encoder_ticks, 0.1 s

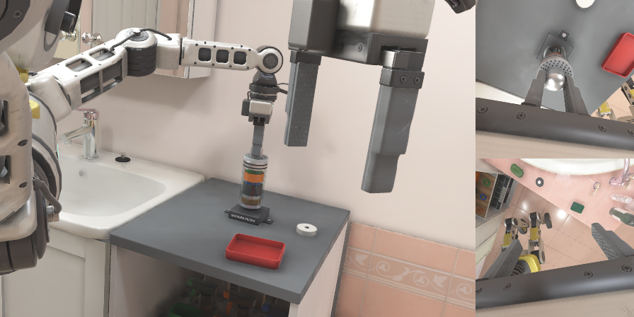R joints 5 134 23 96 -41 107 -159, 310 -347 364, 0 0 -100, 0 -100 0, 110. L joints 118 35 -124 55 118 -90 164, 563 330 175, 0 0 -100, -48 -88 0, 29. Torso joints 370. Base. Camera 97 -659 453, 38 89 -27, 93 -36 11
2100,3569,2312,3138,1578,3261,239,110,3391,2445,640,2673,3390,1022,3918,29,370,0,0,2048

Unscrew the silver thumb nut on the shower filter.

2100,3568,2312,3138,1578,3261,239,110,3392,2445,638,2673,3392,1023,3934,1,370,0,0,2048
